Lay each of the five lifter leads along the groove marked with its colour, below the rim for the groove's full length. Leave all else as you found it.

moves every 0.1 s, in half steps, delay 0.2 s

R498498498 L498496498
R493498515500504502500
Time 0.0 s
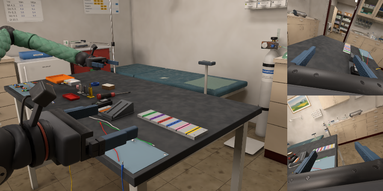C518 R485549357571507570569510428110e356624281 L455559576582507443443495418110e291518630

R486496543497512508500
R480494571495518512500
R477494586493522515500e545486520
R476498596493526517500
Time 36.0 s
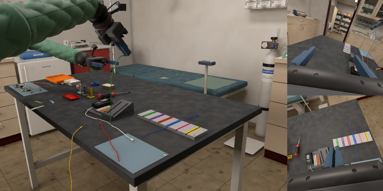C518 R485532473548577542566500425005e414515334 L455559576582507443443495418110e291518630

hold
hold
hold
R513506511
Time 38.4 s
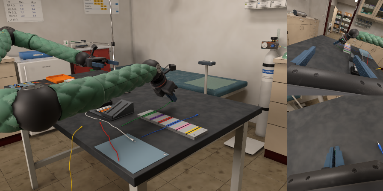C518 R536595518551574544566500425005e430554392 L455559576582507443443495418110e290518630

R524516522
R513506511502500498500
hold
hold
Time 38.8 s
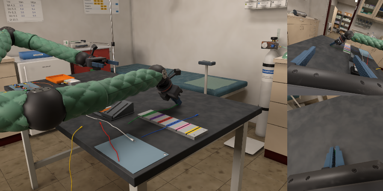C518 R541599523551574545566500425005e430558402 L455559576582507443443495418110e290518630

hold
hold
hold
R498496500
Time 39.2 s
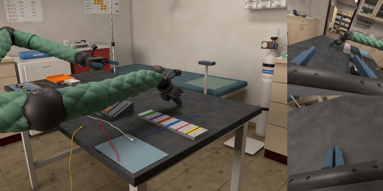C518 R541599523551573545566500425005e430558401 L455559576582507443443495418110e290518630

hold
R496494500
hold
hold
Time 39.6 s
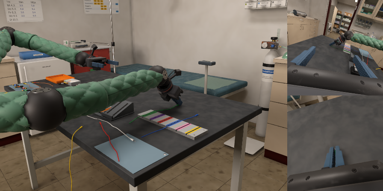C518 R541599523551573545566500425005e430558402 L455559576582507443443495418110e290518630

hold
R498496498500500500540
hold
R496496500
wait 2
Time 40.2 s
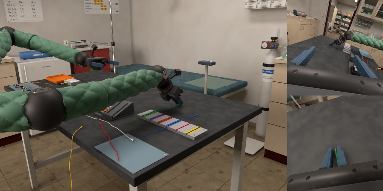C518 R541599523551573545566500425023e430558402 L455559576582507443443495418110e290518630

hold
R498488498
R498474498500502500500
R487458489500506500500
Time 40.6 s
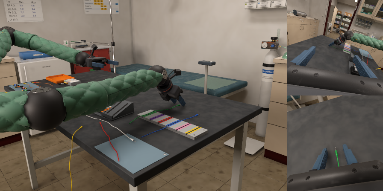C518 R541599523551573545566500425045e430557402 L455559576582507443443495418110e290518630

R470450473498510502500
R454452452498512504500
R439468437498514506500e504462428
R432482428498514506500
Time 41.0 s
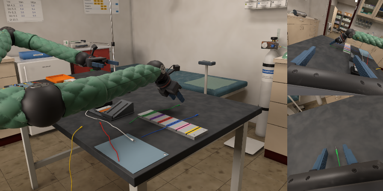C518 R539593521553574542563500422045e430553398 L455559576582507443443495418110e290518630

R426488426496514506500
R424490427495514508500
R427490432495514508500
R437488439496512506500
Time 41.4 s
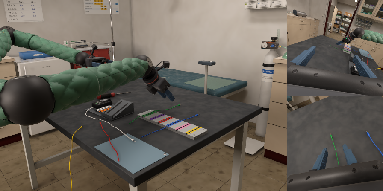C518 R525588507554576535555500416045e430543379 L455559576582507443443495418110e290518630

R450492452498510504500
R466494469498506504500
R483496485
hold
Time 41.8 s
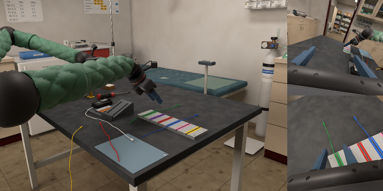C518 R511586495555579529546500411045e428538363 L455559576582507443443495418110e291518631

hold
hold
R497510510500494500460
R498526522500490500460
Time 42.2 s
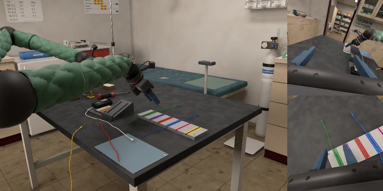C518 R511586494554580528546500411045e428538363 L455559576582507443443495418110e291518630

R500542528500486500460
R500544524500488500472
R499538510502492500500
R500520494
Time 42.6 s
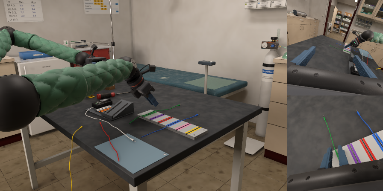C518 R511593498551580532553500415000e429543366 L455559576582507443443495418110e291518630

R501508482
R502502476
R494502473e499502490
R482500474
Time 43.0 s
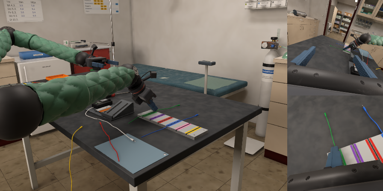C518 R511597498551579534555500416000e429546364 L455559576582507443443495418110e290518630

R476500472
R472500472
R472500472
R472500474
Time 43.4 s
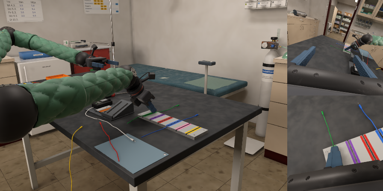C518 R509597494551579534555500416000e428545360 L455559576582507443443495418110e291518630

R474500474
R474500476
R472500474
R472500474
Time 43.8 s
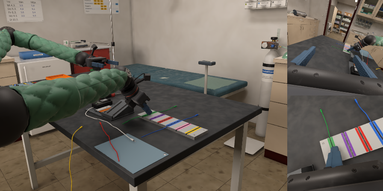C518 R504597488551579534555500416000e427544352 L455559576582507443443495418110e291518630

R476502478
R479500482
R485486487
R493462493
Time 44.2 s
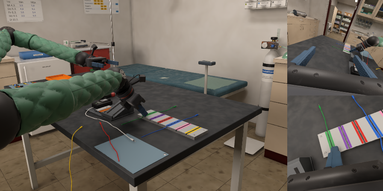C518 R499597484551579534554500416000e425544347 L455559576582507443443495418110e291518630

R494440501498506498500e500466518
R491436507498512496500e501454530
R485450515499522494500e505464541
R482472519499532492500e508474553
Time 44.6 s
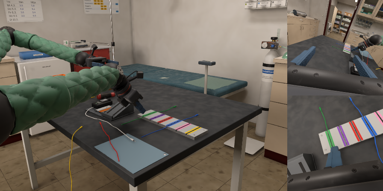C518 R497590483553579531552499415000e424537347 L455559576582507443443495418110e290518630

R480490518499538492500e509480561
R480492520499540490500
R480496518499538490500
R478494520499538490500
